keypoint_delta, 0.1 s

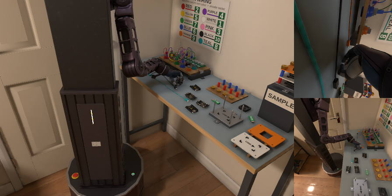R 205 643 1174, 50 64 -58, 76 0 65, 0, tips 14 30 90, 16 48 91, 5 36 62, -8 34 54, -18 32 49. Base. Camera 1446, 0 53 85, 100 -1 0

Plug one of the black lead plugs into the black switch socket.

R501502499489499491510499509t501492501i497512501m500500501r500500501l500500501 B500500500
